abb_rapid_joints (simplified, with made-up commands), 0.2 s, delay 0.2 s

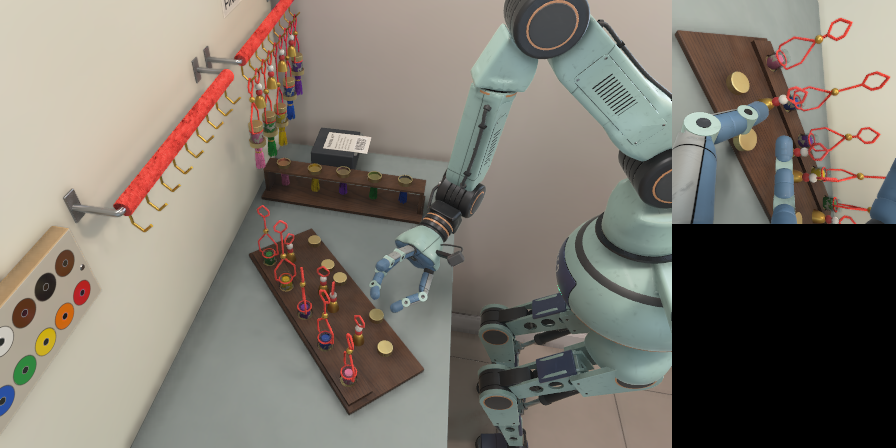R joints -8 33 134 -55 -64 62, 410 255 864, 43 82 -38, 85 -23 47, 91, tips 0 -25 147, 97 55 127, -21 12 147. Torso joints 210. Base. Camera 379 804 1564, 16 -70 -69, -97 -23 0
MoveAbsJ [-8.1,32.7,133.5,-55.2,-64.3,61.6], v10, fine, tool0;
g_MoveTo 91.5;
Set_thumb [0.0,-25.0,147.1];
Set_index [97.0,55.4,127.4];
Set_middle [-21.1,12.4,146.6];
Set_torso [209.6];
Set_base [0.0,0.0,0.0];

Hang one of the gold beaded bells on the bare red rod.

MoveAbsJ [-10.7,38.7,133.3,-46.0,-72.1,57.3], v200, fine, tool0;
g_MoveTo 91.7;
Set_thumb [0.0,-25.6,146.4];
Set_index [98.1,56.0,126.2];
Set_middle [-21.8,12.6,146.0];
